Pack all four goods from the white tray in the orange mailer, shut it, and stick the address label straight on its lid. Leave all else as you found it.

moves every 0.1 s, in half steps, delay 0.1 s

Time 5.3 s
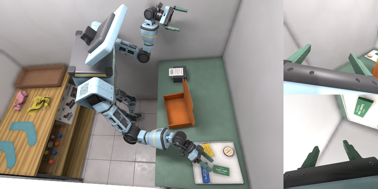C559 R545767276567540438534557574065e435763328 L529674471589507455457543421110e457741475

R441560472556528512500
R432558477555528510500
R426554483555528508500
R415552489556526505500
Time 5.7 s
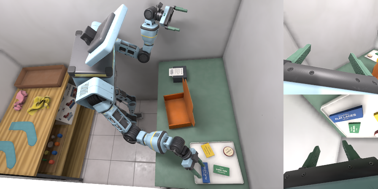C559 R532778272554566447546530583065e434764328 L529674471589507455457543421110e457741475

R410548493555522502500
R423542501542514499500
R444532509529506497500
R471518509
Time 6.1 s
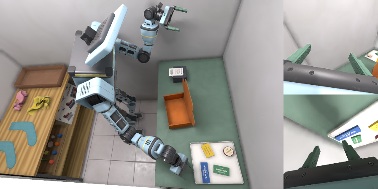C559 R515787272549580466555502583065e427769329 L529674471589507455457543421110e457741475

R490506503504500501500
hold
hold
hold
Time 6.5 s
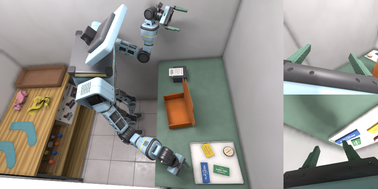C559 R515788272549581467555501583065e426769329 L529674471589507455457543421110e457741475

Le502506518
Le503512537
Le503512543
hold
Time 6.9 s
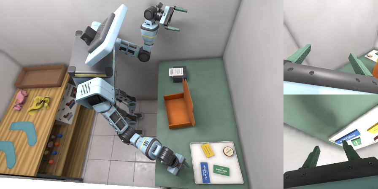C559 R515788272549581467555501583065e426769329 L529674471589507455457543421110e458743481

hold
hold
hold
hold
hold
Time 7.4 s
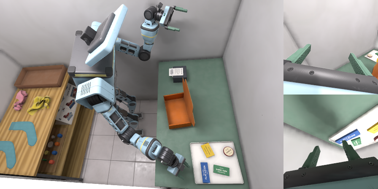C559 R515788272549581467555501583065e426769329 L529674471589507455457543421110e458743482

B499498503
B497494508
B494489514
B492484521
B490480527
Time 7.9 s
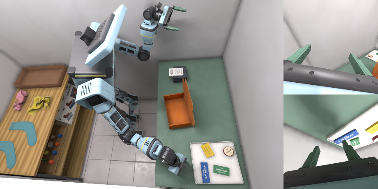C559 R518788273550581468553501585065e428769326 L527674473590507457459543419110e454743481

B488476532
B486473537
B484469541
B483467544
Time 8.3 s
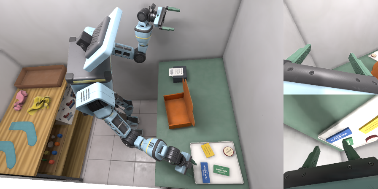C559 R529788277553581473544501590065e434769320 L517674476594507467467543416110e443743476

B482464547
B482463549
B482462551
B482462551
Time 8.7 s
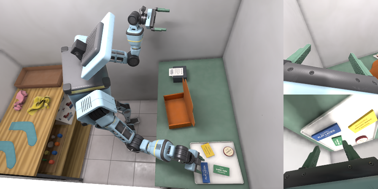C559 R543788283556581481530501595065e444769312 L503674478598507481480543412110e430743468

B481462551
B481462550
B482464548
B483466545
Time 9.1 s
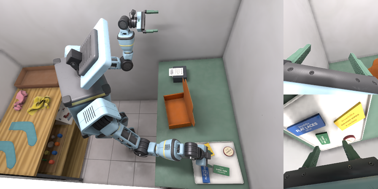C559 R559788293558581491514501599065e455769305 L486674479600507498495543410110e417743458

B485469542
B486472538
B488476533
B490480527
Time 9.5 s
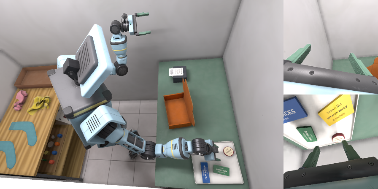C559 R568788301559581497503501600065e464769302 L476674478599507508505543410110e409743449

B492484521
B494488516
B496493510
hold
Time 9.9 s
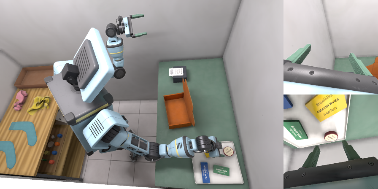C559 R573788306559581501497501600065e468769301 L470674477599507514510543410110e406743444

hold
hold
hold
hold
